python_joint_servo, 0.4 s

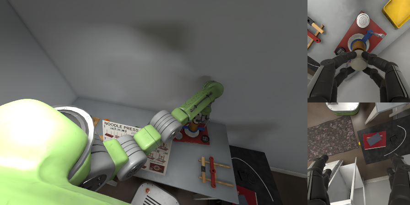R joints 71 -28 92 49 119 149 47, 206 -561 262, 0 0 -100, 100 1 0, 126, tips 18 -74 147, 18 74 147, -18 74 147, -18 -74 147. L joints -23 29 47 21 42 -121 -58, 601 -22 219, 0 0 -100, 53 85 0, 9, tips 19 13 146, 18 -12 146, -18 -15 146, -18 16 146. Torso joints 829. Base. Head 28 50. Camera 101 34 872, 56 30 -77, 47 -88 0
right.servo_j([1.241, -0.491, 1.613, 0.856, 2.075, 2.602, 0.825])
right.gripper.move(0.126)
right.move_thumb(0.018, -0.074, 0.147)
right.move_index(0.018, 0.074, 0.147)
right.move_middle(-0.018, 0.074, 0.147)
right.move_ring(-0.018, -0.074, 0.147)
left.servo_j([-0.396, 0.513, 0.826, 0.371, 0.725, -2.107, -1.018])
left.gripper.move(0.009)
left.move_thumb(0.019, 0.013, 0.146)
left.move_index(0.018, -0.012, 0.146)
left.move_middle(-0.018, -0.015, 0.146)
left.move_ring(-0.018, 0.016, 0.146)
torso.move(0.829)
base.move(0.000, 0.000, 0.000)
head.move(0.488, 0.875)

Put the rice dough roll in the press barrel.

left.servo_j([-0.396, 0.512, 0.808, 0.377, 0.713, -2.085, -1.029])
left.gripper.move(0.000)
left.move_thumb(0.018, 0.010, 0.145)
left.move_index(0.018, -0.008, 0.144)
left.move_middle(-0.018, -0.010, 0.144)
left.move_ring(-0.018, 0.012, 0.145)
head.move(0.486, 0.875)
